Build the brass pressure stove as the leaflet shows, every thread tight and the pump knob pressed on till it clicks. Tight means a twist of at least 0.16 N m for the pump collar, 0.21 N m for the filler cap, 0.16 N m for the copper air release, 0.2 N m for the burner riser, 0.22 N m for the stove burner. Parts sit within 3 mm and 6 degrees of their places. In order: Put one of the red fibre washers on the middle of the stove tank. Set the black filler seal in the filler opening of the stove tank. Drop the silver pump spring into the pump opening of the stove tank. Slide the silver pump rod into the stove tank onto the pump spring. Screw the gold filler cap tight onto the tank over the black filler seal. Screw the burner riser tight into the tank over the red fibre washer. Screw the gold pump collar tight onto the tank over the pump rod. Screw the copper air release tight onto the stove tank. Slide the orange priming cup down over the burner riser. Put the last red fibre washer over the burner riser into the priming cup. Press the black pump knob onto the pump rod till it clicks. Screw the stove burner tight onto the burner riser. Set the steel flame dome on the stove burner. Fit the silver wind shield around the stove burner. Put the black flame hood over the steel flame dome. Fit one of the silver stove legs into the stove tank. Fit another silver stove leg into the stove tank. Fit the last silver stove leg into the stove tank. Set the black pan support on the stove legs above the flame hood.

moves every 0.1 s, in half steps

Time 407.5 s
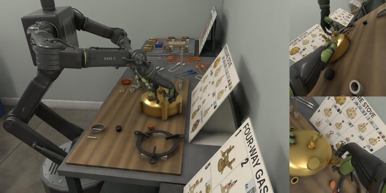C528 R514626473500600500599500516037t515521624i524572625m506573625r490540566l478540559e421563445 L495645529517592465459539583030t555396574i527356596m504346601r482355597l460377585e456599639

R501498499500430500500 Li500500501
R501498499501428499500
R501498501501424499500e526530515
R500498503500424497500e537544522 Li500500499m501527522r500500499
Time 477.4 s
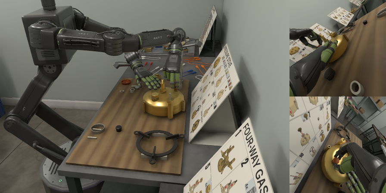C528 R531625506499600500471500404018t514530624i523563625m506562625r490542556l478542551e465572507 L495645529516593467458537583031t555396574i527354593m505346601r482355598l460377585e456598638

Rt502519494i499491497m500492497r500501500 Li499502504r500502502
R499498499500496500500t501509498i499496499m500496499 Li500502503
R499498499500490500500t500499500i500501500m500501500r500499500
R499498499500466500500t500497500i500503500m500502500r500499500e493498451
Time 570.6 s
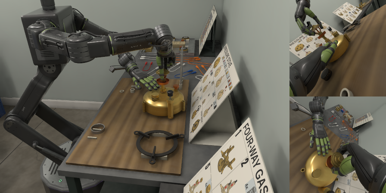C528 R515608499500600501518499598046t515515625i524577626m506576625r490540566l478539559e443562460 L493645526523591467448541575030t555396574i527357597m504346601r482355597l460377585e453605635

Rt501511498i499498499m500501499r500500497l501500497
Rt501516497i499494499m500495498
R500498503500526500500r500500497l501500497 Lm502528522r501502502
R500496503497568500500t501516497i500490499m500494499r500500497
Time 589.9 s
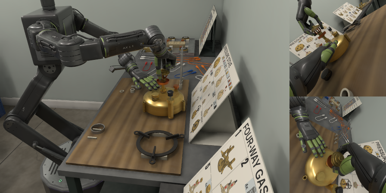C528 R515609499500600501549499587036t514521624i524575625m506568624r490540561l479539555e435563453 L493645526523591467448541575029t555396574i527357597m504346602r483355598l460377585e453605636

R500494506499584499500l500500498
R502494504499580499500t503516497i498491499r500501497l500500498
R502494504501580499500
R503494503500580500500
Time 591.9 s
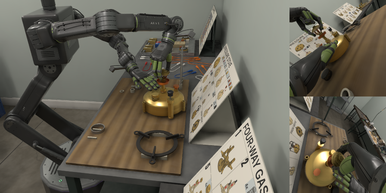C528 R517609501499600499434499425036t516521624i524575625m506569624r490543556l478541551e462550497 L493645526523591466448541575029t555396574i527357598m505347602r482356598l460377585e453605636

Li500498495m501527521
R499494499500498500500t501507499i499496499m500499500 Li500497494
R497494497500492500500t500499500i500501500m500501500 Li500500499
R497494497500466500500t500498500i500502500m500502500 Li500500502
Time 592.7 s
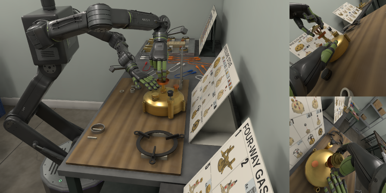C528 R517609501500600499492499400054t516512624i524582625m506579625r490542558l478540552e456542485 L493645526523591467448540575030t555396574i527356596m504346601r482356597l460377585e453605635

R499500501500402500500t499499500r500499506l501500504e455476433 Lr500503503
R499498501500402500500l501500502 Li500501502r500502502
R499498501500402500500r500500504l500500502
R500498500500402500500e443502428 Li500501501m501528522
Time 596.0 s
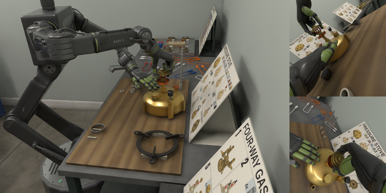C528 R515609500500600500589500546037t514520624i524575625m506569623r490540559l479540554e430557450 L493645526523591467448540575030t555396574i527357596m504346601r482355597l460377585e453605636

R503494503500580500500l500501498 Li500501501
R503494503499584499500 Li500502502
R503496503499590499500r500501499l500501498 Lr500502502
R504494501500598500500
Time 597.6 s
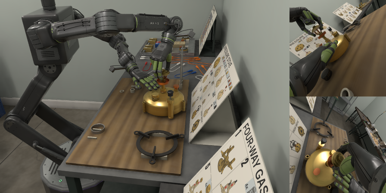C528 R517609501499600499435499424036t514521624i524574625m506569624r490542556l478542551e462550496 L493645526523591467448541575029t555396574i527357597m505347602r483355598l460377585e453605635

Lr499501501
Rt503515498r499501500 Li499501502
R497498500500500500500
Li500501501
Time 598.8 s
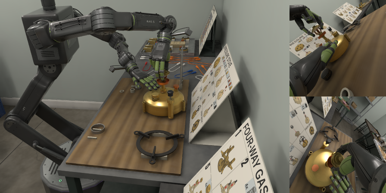C528 R517609501499600499459499409044t517516624i524577625m506572624r489543556l478542551e460547491 L493645527523591467448541575029t555396574i526357596m504346601r482355597l460377585e453605635

R497498500500396500500t498494500i500506500r500498506l501498505
R500498500500396500500t498495500i500503500r500499503l500499504e456470432
R500500500500394500500t499499500r501497504l500499503 Lr500501501
R499500501500396500500t500501500i500499500m500501501r501498504l500500502
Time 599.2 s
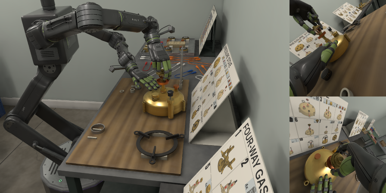C528 R516609501500600498544499410057t515510624i524583625m506581625r490540562l478540555e451540476 L493645526523591467448541575029t555396574i526357597m504346602r482355597l460377585e453605635

R499500501503396500500e440496423 Lm501528522r501501501
R500500500503396500500r500500502l501500502 Li501501501
R500498500500396500500r500500502
R500498500500402500500r500501501l500500502e443520441 Lm501528522r500501502
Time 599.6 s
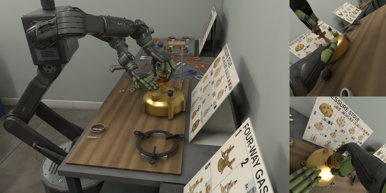C528 R515609501500600499591500458056t515511624i524582625m506582626r491539565l479540557e438542460 L493645526523591467448541575029t555396574i527357597m504346602r482355597l460377585e453604635

R500498500501408499500r500501501l500500502
R500498500501416499500 Li501501502
R500500500503424500500 Lr501500500
R501498499503428500500
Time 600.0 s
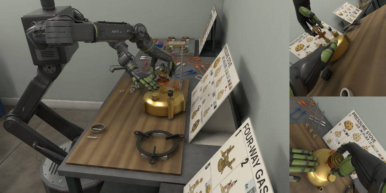C528 R515609501501600500596499526056t515511624i524582625m506582626r491540566l478540559e430546452 L493645526523591467448541575030t555396574i527356597m504346602r483355597l460377585e453605635

R503498500500430500500 Li501500500
R501498501500428500500e510544498 Li500500501
R499500501500426500500e519556503 Lm502528522
R499500499500420500500e531562514 Lr499500500
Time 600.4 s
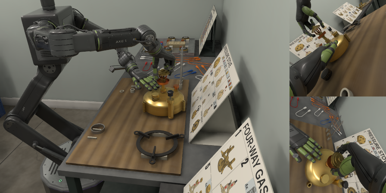C528 R515609500500600500569500572056t515511624i524582625m506582626r491540566l478540559e432555451 L493645526523591467448541575030t555396574i527356597m504346601r483354597l460377585e453605635

R500500500500410500500 Li499501502
R500500503501420499500 Li499500500
R502498504501456499500 Li499501501r500501501
R499498501500486500500 Li499501501
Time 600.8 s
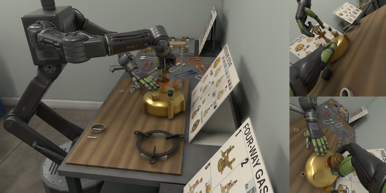C528 R515609500500600501531499595056t515511624i524582625m506582626r491540566l478540559e440562457 L493645526523591467448541575030t555396574i527356597m505346601r482354597l460377585e453605636

Li499500500m501528522
Li499500499r500501500
hold
Rt500505500i500495500m500495500 Li500501500r500501501
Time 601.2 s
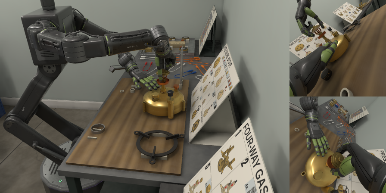C528 R515609500501600501531499595056t515511624i524582625m506582626r491540566l478540559e440562457 L493645526523591467448541575030t555396574i526356596m504346601r482355597l460377585e453605636

Rt500512500i500488500m500488500 Li500501501r500500501
Rt500508500i500492500m500492500
Rt500506499i499499500m500499499 Lr500501501
Rt501516497i499495499m500497498r499500497l501500498 Li500501502
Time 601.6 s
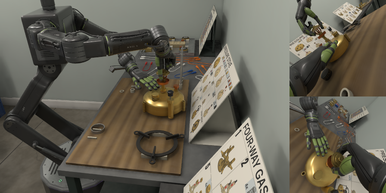C528 R515609499501600501531499595043t515517625i524576626m506573625r491540566l478540559e440562457 L493645526523591467448541575030t555396574i526356596m504346601r482355597l460377585e453605636

Rt502526494i498489498m500492497
R500498503500504500500t503525494i499487498m500491497r500500497l501500497 Li501501501
R502496504500536500500t503527493i499483497m500489497r500500497
R502496504497574500500l500500498 Lr501501501
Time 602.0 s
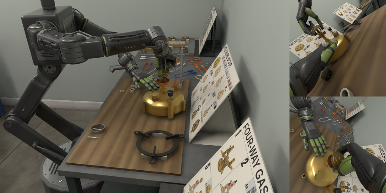C528 R515610499500600501548499588034t515522624i525574625m506567623r490540562l479540556e438562456 L493645526523591467448541575030t555396574i527357596m505346601r482355597l460377585e453605636

R499494504499588499500m500493498r500500497l500500498 Lr501501502
R499494504501582499500m500495499l500500498 Li500501502
R500494503500578500500r500501497l500501498
R500494503500578500500e488472495
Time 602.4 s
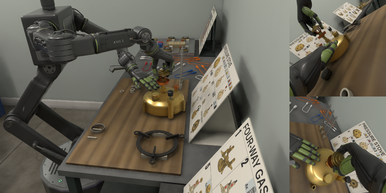C528 R515610500501600500589499545034t514521624i525574625m506568623r490541559l478540553e430558450 L493645526523591467448541575030t555396574i527356597m505346601r483355597l460377585e453605636

R502494504500580500500r500501498l500501498e504484504 Li500501501r500502502
R503494503500584500500
R503494503500590500500
R504492501499580501500t505526493i497485497r500501499l500501499 Lr500501500
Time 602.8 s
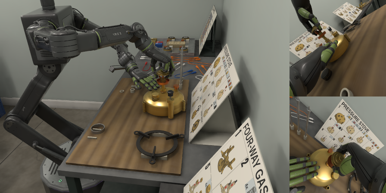C528 R515610501501600501599499485034t514521624i525574625m506568623r490541557l478541552e432556452 L493645526523591467448541575030t555396574i527356597m504346601r482355597l460377585e453604636

R503492500499566501500 Lm501528522
R503492500497558500500 Lr500501501
R503492500499554501500t504525493r499501499
R503492500499554501500
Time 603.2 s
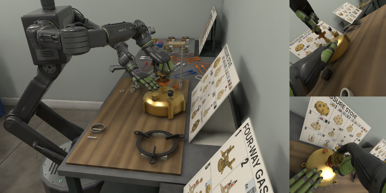C528 R515610501501600500587499450035t514521624i524574625m506568623r490542556l478542551e440555458 L493645526523591467448541575030t555396574i527356597m504346601r482355597l460377585e453604635

R504492498499554501500
R501492499499554501500e536488540
R501492499500554500500t506526493e534482541
R503492497499544501500
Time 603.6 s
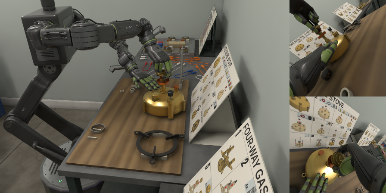C528 R516610502501600499559499419034t513521623i524573625m506568624r490543556l478542551e446553465 L493645527523591467448541575030t555396574i527356597m505346601r482355597l460377585e453605636

R501492496500530503500 Lr500502502
R500492497501522501500
R500498500500498500500 L500498500500500500500
hold
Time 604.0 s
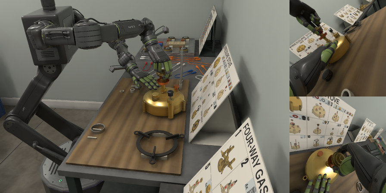C528 R516610502501600499554498416034t513522623i524573625m506567623r490543556l478542551e448553468 L493644526526589463449545574025t555396574i527357598m505354610r483357599l460377585e452606636

Rt508525493 Lm500524518r500499500
Li500500499m500522515r500499499
L496514504m501520514r500499499
R499498501500500500500 Li500499499m501518512
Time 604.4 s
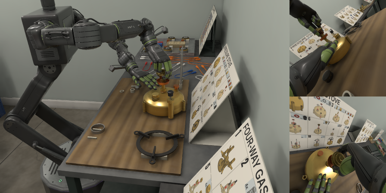C528 R516610502502600499554498416033t515522623i524573625m506567623r490543556l478542551e448553467 L493643526525590464449544574025t555396574i527357597m504355611r482355598l460377585e452606636

Lm501516511
Lm501515511
Lm501514510
Rt505522495i498486497 Lm501513509
Rt502510498i499494499m500498499 L498502506m501511509
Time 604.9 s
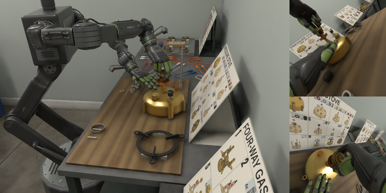C528 R516610502502600499555498416033t515522623i524574625m506567623r490543556l478542551e448554467 L493643526525590464449544574026t555396574i527356597m504354610r482355597l460377585e452606636

R500496500500502503500t500499500i500501500m500501500 L498484506m501511509
R500482500t500498500i500502500m500503500 L499456504m501510508
R499466501t500497500i500504500m500505500 L498430506m501505503
R497440503t501489500i500513500m500516501r500498502l500499501 L496416526504494504500m500494495
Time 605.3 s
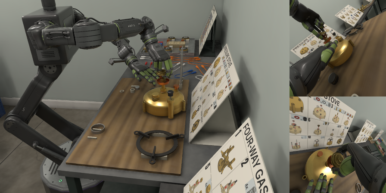C528 R516608502500600499554499416048t515515624i525579625m506575625r490542556l478542551e448553467 L493633527523591467448541575021t555396574i527356597m505363617r482355597l460377585e455600637

R495414506500498500500t501484500i499518500m500522500r500498506l501498505 L492416557506484508500m499488490e519444539
R480414528500486500500t500487500i499516500m500517499r500500505l500499503 L488428583508478512500m499489490
R463450553499472501500t500494500i499503500m500507500r500500503l501499505 L489446597509474516500m499491491
R459476568499464501500t500501500i500496500m500498500r500500502l501499504e497482503 L490462604511472518500m500494494
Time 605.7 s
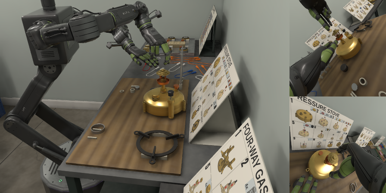C528 R511593509502600499565498424078t515501624i523594625m506594625r490541561l478540556e447547467 L491620545519595476432531566028t555396574i527356597m504349604r482355597l460377585e457590648

R459492570499462501500m500495501r500500502 L493470604512472516500
R457504572499462501500t500502501r500500502l500500502 L492474605512470516500
R455510572501462501500r500500502l500500501 L490476604509470516500e482468559
R455516572501462501500r500500502 L491480607509470516500e478466561
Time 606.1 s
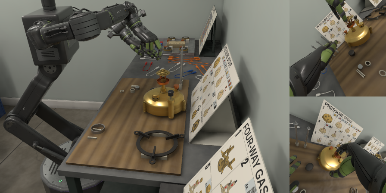C528 R503594522501600499582498443073t515503624i524591625m506590626r490541564l478539559e447545468 L489615565513598485418519554029t555396574i527356597m505347602r482355597l460377585e454584662

R456524571501462501500 L494480609511470518500e474464562
R456534571500462500500r500500501 L494480612511470518500
R456544571500460500500r500499501 L494480612512470516500
R457560569501462501500 L495480605512472516500
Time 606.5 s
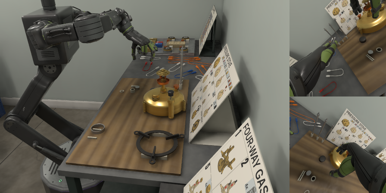C528 R492603539501600499596498472072t515503625i524591625m506590626r490540566l478539559e449548470 L487611592502600496405503533029t555396574i527356597m505347602r482355597l460377585e447577675

R457574566501464501500e523530526 L494480597511474515500
R464586556500470500500e523538523 L494478575508480512500
R470592546500476500500e523546526 L494474548505486507500
R478594531501482501500 L497482524
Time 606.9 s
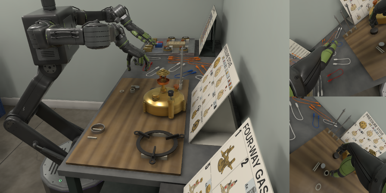C528 R486619550501600499600499491072t515503625i524591625m506590626r490540566l478539559e454556476 L486607606495600500402495520029t555396574i527356597m505347602r482355597l460377585e441573683

R484590518503488500500 L499490507501498501500
R489576506
R494554500
R497534500e503514505
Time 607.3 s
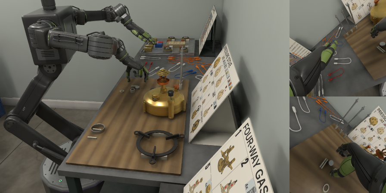C528 R484637552501600500600499497072t515503625i524591625m506590626r490540566l478539559e456567478 L486606607494600500402495519029t555396574i527356597m505347602r482355597l460377585e440572683

R499522501e503508505
R500510500
R499502499
hold
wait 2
